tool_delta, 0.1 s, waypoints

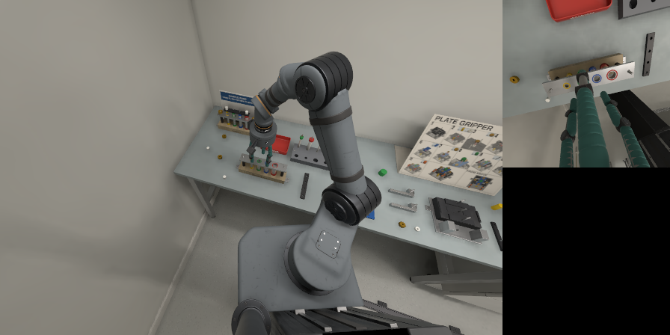R 43 686 485, 0 100 1, 98 0 22, 64. Camera 825, 0 84 54, 100 0 0

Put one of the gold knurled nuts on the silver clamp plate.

R524470487500500500476
